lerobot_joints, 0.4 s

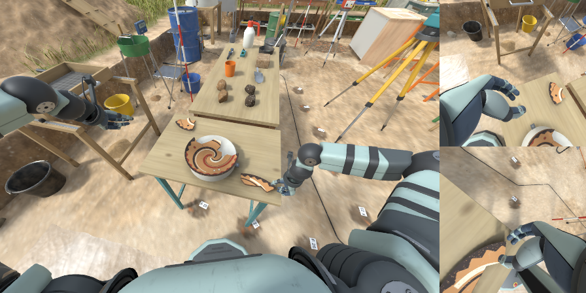R joints 106 64 55 126 70 7 89, 365 -289 864, 29 50 -82, -41 -71 -58, 32, tips 12 17 104, 20 62 106, 6 62 105, -9 34 55. L joints 143 49 40 99 52 -10 53, 585 290 1116, 47 -64 -61, -27 -76 59, 22, tips 12 -22 104, 20 -56 105, 5 -56 105, -9 -34 55. Torso joints 765. Base. Head -6 52. Camera 135 -13 1491, 61 -6 -79, -10 -99 0
{"right_j1.pos": 105.6, "right_j2.pos": 63.5, "right_j3.pos": 54.6, "right_j4.pos": 126.1, "right_j5.pos": 70.4, "right_j6.pos": 7.4, "right_j7.pos": 89.4, "right_grip.pos": 40, "right_thumb_x.pos": 12.3, "right_thumb_y.pos": 16.9, "right_thumb_z.pos": 104.1, "right_index_x.pos": 20.1, "right_index_y.pos": 61.5, "right_index_z.pos": 105.5, "right_middle_x.pos": 5.7, "right_middle_y.pos": 61.9, "right_middle_z.pos": 105.2, "right_ring_x.pos": -8.5, "right_ring_y.pos": 34.0, "right_ring_z.pos": 55.5, "left_j1.pos": 143.2, "left_j2.pos": 49.3, "left_j3.pos": 40.0, "left_j4.pos": 99.1, "left_j5.pos": 52.2, "left_j6.pos": -9.9, "left_j7.pos": 53.3, "left_grip.pos": 27, "left_thumb_x.pos": 12.4, "left_thumb_y.pos": -22.0, "left_thumb_z.pos": 104.5, "left_index_x.pos": 19.7, "left_index_y.pos": -56.4, "left_index_z.pos": 105.3, "left_middle_x.pos": 4.8, "left_middle_y.pos": -56.1, "left_middle_z.pos": 104.8, "left_ring_x.pos": -8.8, "left_ring_y.pos": -33.6, "left_ring_z.pos": 55.4, "t1.pos": 765.3, "forward.pos": 0.0, "left.pos": 0.0, "turn_left.pos": 0.0, "pan.pos": -5.9, "tilt.pos": 51.9}

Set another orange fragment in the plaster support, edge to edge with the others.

{"right_j1.pos": 104.1, "right_j2.pos": 63.5, "right_j3.pos": 53.7, "right_j4.pos": 125.0, "right_j5.pos": 68.8, "right_j6.pos": 8.8, "right_j7.pos": 88.2, "right_grip.pos": 40, "right_thumb_x.pos": 12.4, "right_thumb_y.pos": 16.7, "right_thumb_z.pos": 104.1, "right_index_x.pos": 20.0, "right_index_y.pos": 61.1, "right_index_z.pos": 105.5, "right_middle_x.pos": 5.7, "right_middle_y.pos": 61.9, "right_middle_z.pos": 105.2, "right_ring_x.pos": -8.5, "right_ring_y.pos": 34.0, "right_ring_z.pos": 55.6, "left_j1.pos": 143.2, "left_j2.pos": 49.3, "left_j3.pos": 40.0, "left_j4.pos": 99.1, "left_j5.pos": 52.2, "left_j6.pos": -9.9, "left_j7.pos": 53.3, "left_grip.pos": 27, "left_thumb_x.pos": 12.3, "left_thumb_y.pos": -22.0, "left_thumb_z.pos": 104.4, "left_index_x.pos": 19.7, "left_index_y.pos": -56.3, "left_index_z.pos": 105.3, "left_middle_x.pos": 4.8, "left_middle_y.pos": -55.6, "left_middle_z.pos": 104.7, "left_ring_x.pos": -8.8, "left_ring_y.pos": -33.6, "left_ring_z.pos": 55.5, "t1.pos": 765.3, "forward.pos": 0.2, "left.pos": 0.1, "turn_left.pos": 0.0, "pan.pos": -5.8, "tilt.pos": 51.8}
